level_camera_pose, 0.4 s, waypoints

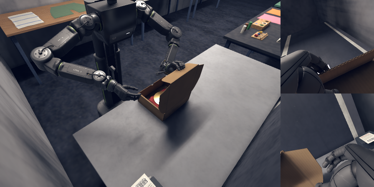R -8 559 555, 90 34 28, 29 0 -96, 30, tips 13 18 105, 20 61 105, 5 61 106, -8 34 55, -18 32 50. L 219 532 683, 29 -1 -96, 1 100 -1, 34, tips 13 -18 104, 17 -64 105, 4 -66 104, -9 -66 101, -22 -65 91. Base. Camera 796, 1 71 70, 100 -1 0
R498640389590534528529500404030t500500500i500500500m500500500r500500500l500500500 L555633421529499404501600499034t500500500i500500500m500500500r500500500l500500500 B500500500

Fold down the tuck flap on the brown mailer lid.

L554628421529504405497600504049t500508500i500493500m500497501r500494500l500493500
